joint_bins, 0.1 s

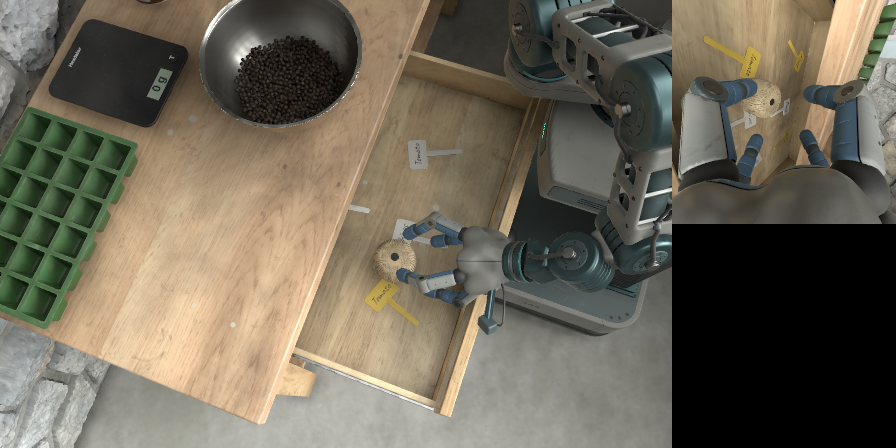R joints -11 -113 46 116 57 31 133, 298 366 134, 79 12 -60, 54 -60 59, 86, tips 0 -58 158, 47 0 158, 0 47 158, -60 0 158. Torso joints 576. Camera 278 600 1112, 17 -24 -96, -93 -36 -8

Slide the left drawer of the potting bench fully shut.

115 129 129 120 138 144 125 125 128 131 128 124 128 128 128 123 128 131 128 128 128
